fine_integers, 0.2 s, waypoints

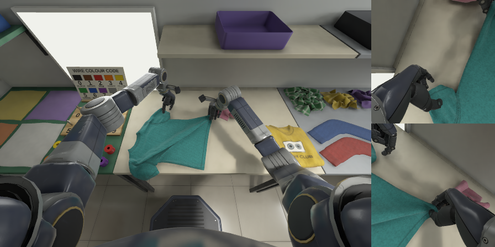R 563 -139 798, -26 9 -96, 97 0 -26, 0, tips 17 47 121, 21 59 126, 4 55 124, -13 53 122, -28 54 109. L 634 109 790, -38 24 -89, -75 48 45, 32, tips 15 -13 125, 15 -78 126, 6 -44 74, -10 -40 66, -21 -39 59. Base. Head 0 55. Camera 107 0 1401, 57 0 -82, 0 -100 0
56258,-13941,79757,-20570,-20261,1702,0,1676,4710,12078,2114,5921,12579,383,5525,12374,-1268,5278,12205,-2789,5417,10936,63426,10931,79048,13666,-25090,-5976,3249,1512,-1326,12480,1516,-7786,12551,611,-4363,7420,-978,-4001,6608,-2089,-3903,5926,0,0,0,17,9579

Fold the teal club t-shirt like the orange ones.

56266,-13921,79762,-20573,-20260,1707,0,1865,6360,11257,1998,4245,11931,428,5178,12190,-1269,5319,12207,-2790,5412,10937,63403,10917,78775,13644,-25087,-5972,2508,1512,-2026,12380,1516,-6986,12451,611,-4363,7320,-978,-4000,6508,-2058,-3905,5887,-12,4,-1,17,9573
